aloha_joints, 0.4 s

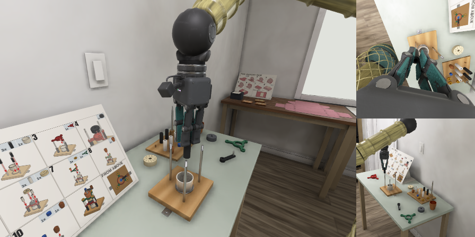R joints 118 30 47 103 -70 -59 30, 743 -124 238, 0 0 -100, 46 -89 0, 14. Torso joints 749. Base. Camera 769 244 423, 0 -94 -35, -100 -1 3
[2.052, 0.523, 0.812, 1.794, -1.219, -1.023, 0.531, 0.12, 0.749, 0.000, 0.000, 0.000]

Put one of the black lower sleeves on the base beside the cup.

[2.042, 0.519, 0.804, 1.791, -1.226, -1.009, 0.533, 0.07, 0.749, 0.000, 0.000, 0.000]
